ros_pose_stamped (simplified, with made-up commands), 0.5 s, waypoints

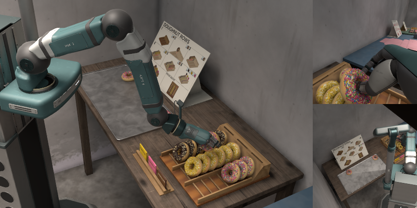R 694 100 940, 48 50 -72, 83 -51 20, 13, tips 15 27 124, 15 66 125, 7 44 64. Base. Camera 836 -1046 1903, -25 78 -57, 95 31 1
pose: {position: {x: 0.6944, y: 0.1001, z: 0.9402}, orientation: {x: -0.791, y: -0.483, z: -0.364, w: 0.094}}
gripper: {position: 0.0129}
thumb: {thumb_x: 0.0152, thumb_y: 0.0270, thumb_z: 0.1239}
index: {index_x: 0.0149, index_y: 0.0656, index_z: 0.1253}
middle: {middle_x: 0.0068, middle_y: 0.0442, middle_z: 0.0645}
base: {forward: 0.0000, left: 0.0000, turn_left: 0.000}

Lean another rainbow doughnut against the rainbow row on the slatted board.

pose: {position: {x: 0.7591, y: 0.0459, z: 0.8836}, orientation: {x: -0.808, y: -0.405, z: -0.415, w: 0.104}}
gripper: {position: 0.0000}
thumb: {thumb_x: 0.0153, thumb_y: 0.0327, thumb_z: 0.1233}
index: {index_x: 0.0163, index_y: 0.0593, index_z: 0.1235}
middle: {middle_x: 0.0067, middle_y: 0.0443, middle_z: 0.0646}
base: {forward: 0.0000, left: 0.0000, turn_left: 0.001}
